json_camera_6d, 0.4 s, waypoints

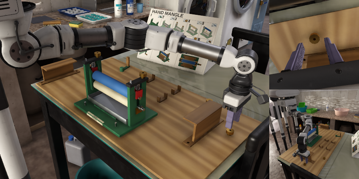R 338 110 903, 1 87 50, -69 36 -62, 44. Base. Camera 609, 0 -87 -49
{"arm": {"position": [0.338, 0.110, 0.903], "rotation": [0.721, 0.336, -0.606, -0.693, 0.365, -0.622], "gripper": 0.044}, "base": [0.000, 0.000, 0.000]}

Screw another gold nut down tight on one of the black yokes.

{"arm": {"position": [0.337, 0.144, 0.922], "rotation": [0.721, 0.335, -0.606, -0.693, 0.366, -0.621], "gripper": 0.044}, "base": [0.000, 0.000, 0.000]}
